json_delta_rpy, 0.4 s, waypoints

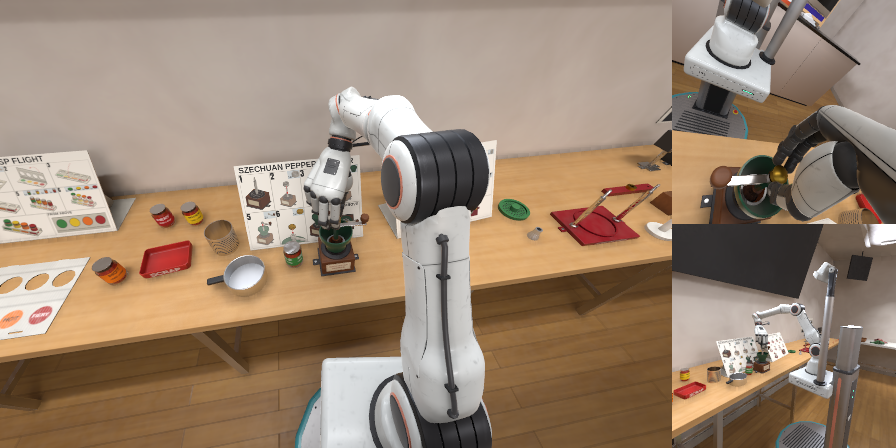R 524 147 1015, 0 1 -100, -92 38 1, 24, tips 22 44 176, 33 89 177, 9 88 177, -14 57 93, -30 56 84. Base. Head -1 48. Camera 21 156 1551, 67 -1 -74, -2 -100 0

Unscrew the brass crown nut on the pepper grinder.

{"arm": {"position": {"x": 0.0, "y": 0.7, "z": 0.4}, "rotation": {"roll": 0.1, "pitch": 0.0, "yaw": 35.3}, "grip": 0.04, "thumb": {"thumb_x": 1.0, "thumb_y": 16.3, "thumb_z": -3.7}, "index": {"index_x": -1.0, "index_y": -7.1, "index_z": -1.5}, "middle": {"middle_x": 0.0, "middle_y": -7.2, "middle_z": -1.9}, "ring": {"ring_x": 0.1, "ring_y": -0.2, "ring_z": -6.9}, "little": {"little_x": 1.2, "little_y": 1.0, "little_z": -5.6}}, "base": {"forward": 0.1, "left": -0.1, "turn_left": 0.0}}
